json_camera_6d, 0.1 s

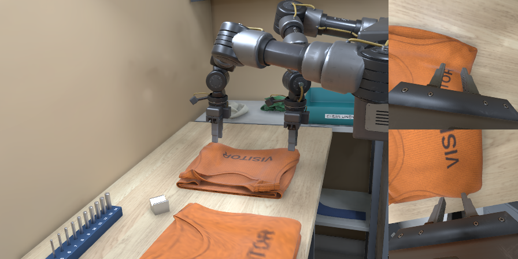R 319 49 1288, 3 94 33, 37 -32 87, 38. L 82 26 1414, 1 94 35, 37 -32 87, 38. Base. Camera 1470, -8 -94 -32
{"right": {"position": [0.319, 0.049, 1.288], "rotation": [-0.929, -0.099, 0.356, 0.369, -0.321, 0.873], "gripper": 0.038}, "left": {"position": [0.082, 0.026, 1.414], "rotation": [-0.930, -0.120, 0.347, 0.368, -0.325, 0.871], "gripper": 0.038}, "base": [0.000, 0.000, 0.000]}

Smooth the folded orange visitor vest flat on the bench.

{"right": {"position": [0.323, 0.060, 1.288], "rotation": [-0.926, -0.049, 0.374, 0.369, -0.322, 0.872], "gripper": 0.038}, "left": {"position": [0.088, 0.034, 1.421], "rotation": [-0.929, -0.100, 0.356, 0.368, -0.321, 0.872], "gripper": 0.038}, "base": [0.000, 0.000, 0.000]}
